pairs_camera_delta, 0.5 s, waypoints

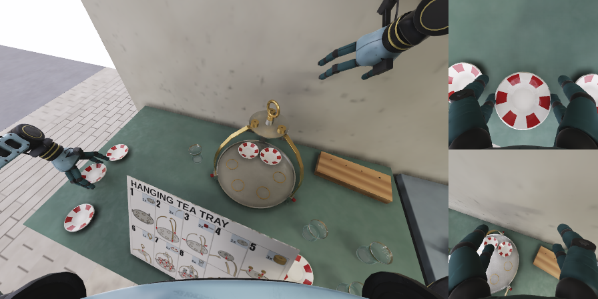R 332 -220 455, 0 -4 100, 100 0 0, 108, tips 19 -62 131, 19 62 131, -19 59 131, -19 -59 131. L -503 90 653, 42 55 72, 0 79 -61, 108, tips 18 62 131, 19 -62 131, -19 -53 133, -19 53 134. Base. Head 0 52. Camera 634, 0 -61 -79

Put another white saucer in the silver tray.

R: position x=+0 y=+0 z=+0 grip=+1 thumb thumb_x=+0 thumb_y=+0 thumb_z=+0 index index_x=+0 index_y=+0 index_z=+0 middle middle_x=+0 middle_y=+1 middle_z=+0 ring ring_x=+0 ring_y=+0 ring_z=+0 | L: position x=+54 y=-61 z=+8 rotation rx=+8.0 ry=-2.0 rz=+19.5 grip=+1 index index_x=+0 index_y=+0 index_z=+0 middle middle_x=+0 middle_y=+16 middle_z=+2 ring ring_x=+0 ring_y=-16 ring_z=+2
